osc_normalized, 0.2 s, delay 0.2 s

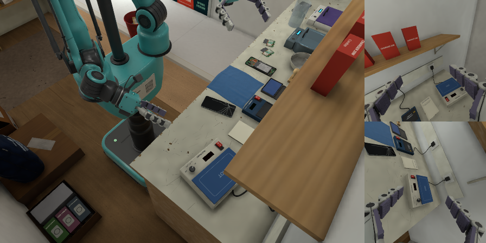R 419 -170 252, 77 41 -50, 64 -50 58, 108. L 510 122 501, 85 -45 -29, -46 -89 3, 116. Camera 747 -493 916, -35 44 -83, 78 63 1

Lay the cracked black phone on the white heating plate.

[0.007, 0.232, -0.068, -0.438, -0.119, 0.324, -0.80, 0.000, 0.000, 0.000, 0.000, 0.000, 0.000, -1.00]
